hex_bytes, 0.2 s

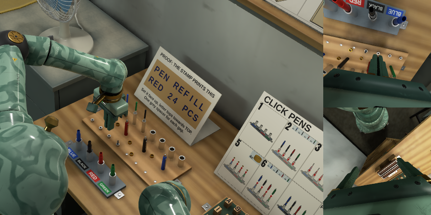R 79 915 511, 0 100 0, -21 0 98, 110. L -52 1080 1067, -1 100 1, -67 -1 74, 4. Base. Camera 1159, 7 68 73, 99 -10 0

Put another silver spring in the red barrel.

80080080080080080000091A707695800800800FFF800800800
